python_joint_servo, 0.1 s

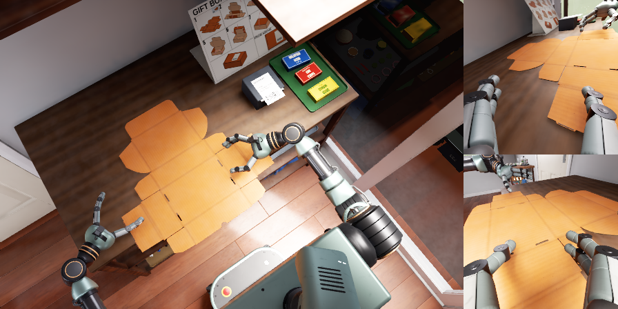R joints 3 21 99 82 -74 21, 507 -149 907, 32 85 -42, 93 -36 -1, 79, tips 0 -49 145, 12 48 147, -12 47 147. L joints 6 33 84 101 -63 -3, 560 257 907, 50 -80 -33, -87 -44 -24, 126, tips 0 76 145, 12 -73 147, -12 -73 147. Torso joints 718. Base. Camera 159 93 2089, 28 -20 -94, -56 -83 1
right.servo_j([0.050, 0.373, 1.729, 1.424, -1.283, 0.375])
right.gripper.move(0.079)
right.move_thumb(0.000, -0.049, 0.145)
right.move_index(0.012, 0.048, 0.147)
right.move_middle(-0.012, 0.047, 0.147)
left.servo_j([0.104, 0.576, 1.471, 1.760, -1.108, -0.058])
left.gripper.move(0.126)
left.move_thumb(0.000, 0.076, 0.145)
left.move_index(0.012, -0.073, 0.147)
left.move_middle(-0.012, -0.073, 0.147)
torso.move(0.718)
base.move(0.000, 0.000, 0.000)

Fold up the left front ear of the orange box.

right.servo_j([0.101, 0.254, 1.679, 1.372, -1.428, 0.269])
right.gripper.move(0.080)
right.move_middle(-0.012, 0.048, 0.147)
left.servo_j([-0.112, 0.679, 1.631, 1.955, -0.971, -0.175])
left.move_index(0.012, -0.074, 0.147)
left.move_middle(-0.012, -0.074, 0.147)
